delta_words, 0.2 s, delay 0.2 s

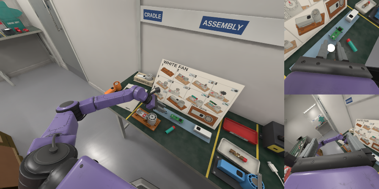R 276 115 54, -58 7 81, 77 36 53, 94. L 135 554 412, 78 62 -6, -8 1 -100, 27. Base. Camera 1544, 0 72 70, 100 0 0

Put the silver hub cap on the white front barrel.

R near 1 tipaway 0 L left 71 up 25 near 51 ccw 26 tipright 1 close 3 B500500500
